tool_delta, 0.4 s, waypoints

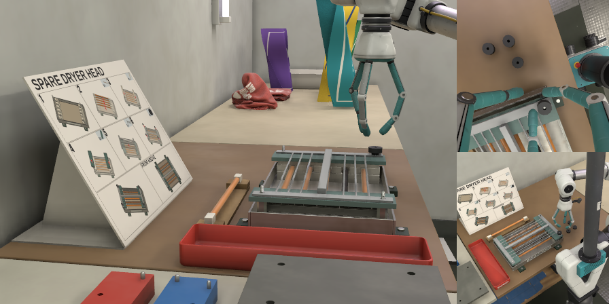R 300 226 1270, 0 100 1, 45 1 -89, 34, tips 0 -24 200, 20 12 199, -20 12 199. Camera 325, 0 21 98, 100 0 0

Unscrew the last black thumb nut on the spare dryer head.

R485534492499500556501t500500500i500499500m500500500
